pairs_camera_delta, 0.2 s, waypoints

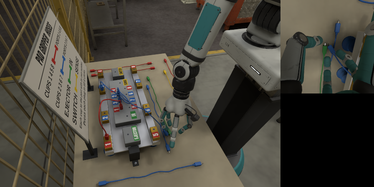R 138 140 695, -8 88 46, -84 -31 44, 42, tips 0 -29 147, 113 -37 129, 17 23 147, -17 23 146, -111 -36 131. Base. Camera 668, 1 -69 -73

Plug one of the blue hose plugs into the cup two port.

position x=+2 y=+11 z=+9 rotation rx=+0.4 ry=+0.3 rz=-0.3 grip=+1 thumb thumb_x=+0 thumb_y=+0 thumb_z=+0 index index_x=+0 index_y=+0 index_z=+0 middle middle_x=+0 middle_y=+0 middle_z=+0 ring ring_x=+0 ring_y=+0 ring_z=+0 little little_x=-2 little_y=-1 little_z=-2 | base forward=+0 left=+0 turn_left=+0.0
